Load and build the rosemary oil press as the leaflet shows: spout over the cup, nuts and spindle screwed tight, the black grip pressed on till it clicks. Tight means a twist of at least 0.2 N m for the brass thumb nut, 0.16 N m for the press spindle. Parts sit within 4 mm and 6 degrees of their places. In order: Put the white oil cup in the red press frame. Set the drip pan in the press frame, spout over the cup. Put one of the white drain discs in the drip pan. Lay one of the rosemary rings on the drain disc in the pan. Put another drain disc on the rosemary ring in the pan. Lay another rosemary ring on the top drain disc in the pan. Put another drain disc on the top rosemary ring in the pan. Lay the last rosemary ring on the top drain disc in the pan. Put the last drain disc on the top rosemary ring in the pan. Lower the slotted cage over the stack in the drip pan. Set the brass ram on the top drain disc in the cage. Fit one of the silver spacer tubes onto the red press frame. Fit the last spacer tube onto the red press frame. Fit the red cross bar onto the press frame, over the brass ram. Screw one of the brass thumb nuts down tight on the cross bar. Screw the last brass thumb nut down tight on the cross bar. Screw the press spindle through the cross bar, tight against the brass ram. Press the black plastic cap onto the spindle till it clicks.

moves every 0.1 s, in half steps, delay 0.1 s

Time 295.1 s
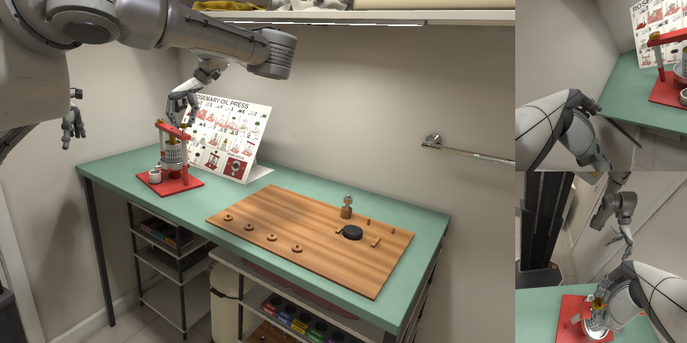C522 R442569519500600500402500482018t516533634i526567635m506567635r489546560e507510451 L358583508500600500516500401104t509510633i525388635m506387635r489387631e306587444

R499506499t495513496
R499506499t495513496
R499508499t495513496
R499510499t495515496i499493498m500494498
R499498499t496518495i498492498m500493498
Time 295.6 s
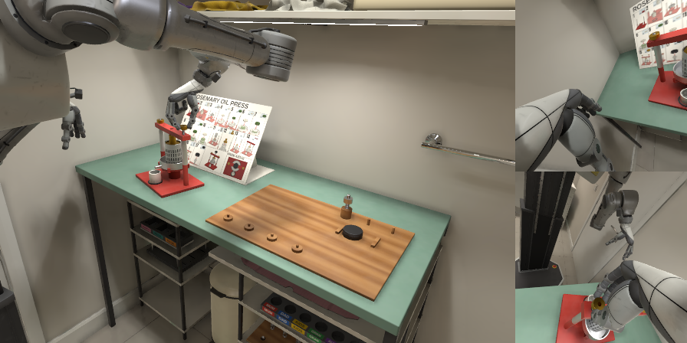C522 R442571519500600501402500482018t516533634i526567635m506567634r489546560e507511451 L358582508500600500516500401104t509510633i525388635m506387635r489387631e306587444

Rt496520494i498491498
Rt496519494m500492497
Rt496518494i498490497
Rt496518494
Rt495518494
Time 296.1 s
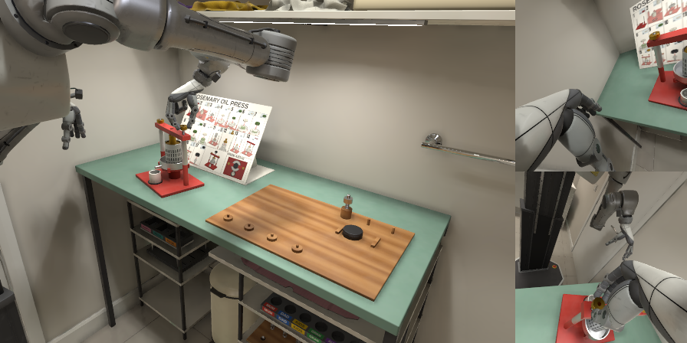C522 R442571519500600500402500482017t516533634i526568635m507567635r489546560e507511451 L358583508500600500516500401104t509510633i525388635m506387635r489387631e306587444

Rt495517495
R499500499t495512497i499493498m500494498
R500500500499500499500t495512497
R500502500t495513496
R497500500t495513496
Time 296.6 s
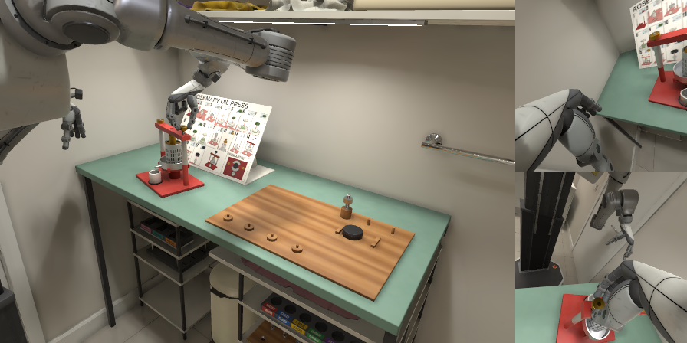C522 R442571519500600500402500482018t516533634i526568635m507567635r489546560e507511452 L358583508500600500516500401104t509510633i525388635m506387635r489387631e306587444

R497500497t495513496
R496500496t495513496
R497500494t495513496
R498498493t495513496
R501498493t495514496
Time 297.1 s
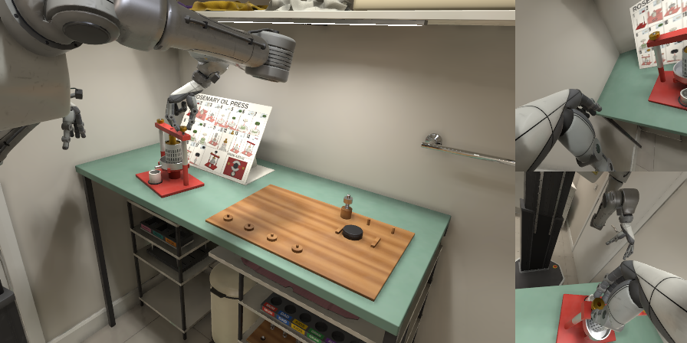C522 R442572519500600500402500482018t516533634i526567635m507567635r489546560e507512451 L358583508500600500516500401104t509510633i525388635m506387635r489387631e306587444

Rt495515495
R501498496t496517495i499492497m500493497
R503498497t496519494i498491497m500492496
R504498498t496519494
R503498500t496519494m500491496
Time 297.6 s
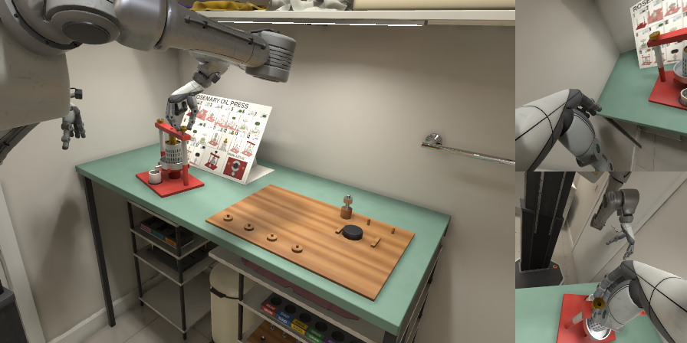C522 R442572519500600500402500482018t516533634i526568635m507567635r489546560e507512451 L357583508500600500516500401104t509510633i525388635m506387635r489387631e306587444

R500498500t496518494i498490497
R498498496t495518494
R498498496t495515495i499491497m500493497
Rt495512496i499493498m500494498
Rt495514495i499492497
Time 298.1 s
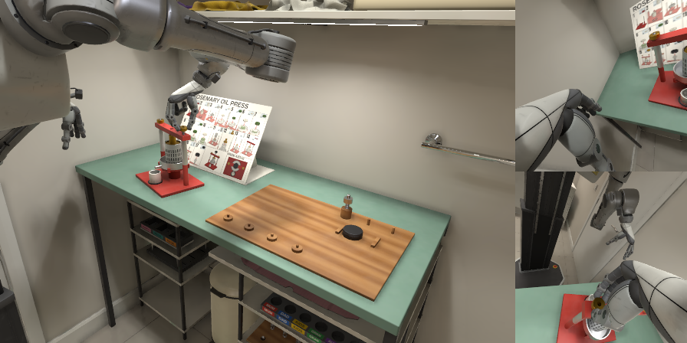C522 R442572519500600500402500482018t516533634i526568635m507567635r489546560e507512451 L358583508500600500516500401104t509510633i525388635m506387635r489387631e306587444

Rt495513496i499493498
Rt495513496
R500502497t495514496
R500506497t496516495i498492497m500493497
R500508497t495514496i498493498
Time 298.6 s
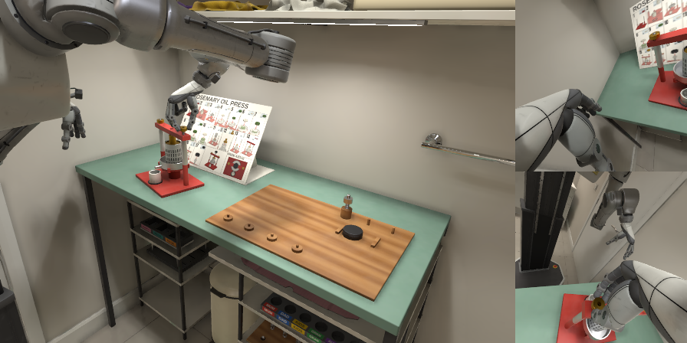C522 R442572519500600500402500482018t516533634i526568635m507568635r489546560e507512451 L358583508500600500516500401104t509510633i525388635m506387635r489387631e306587444

R498506496t495516495i498492497
Rt496518494i498491497m500492497
Rt496519494i498490497
Rt496519494
R500498494500510500500t496520494m500491496
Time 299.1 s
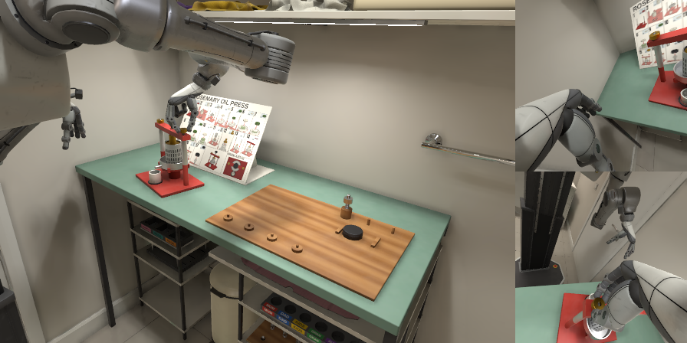C522 R442573519501600500402500482018t516533634i526567635m507568635r489546560e507513451 L358583508500600500516500401104t509510633i525388635m506387635r489387631e306587444

R498498496500550500500t496521493i498489497m499490496
R498498496500588500500t496521493
R500498494501606501500t496521493
R500498494501606501500t496521493i498489496m500490496
R498498496501606501500t496520493
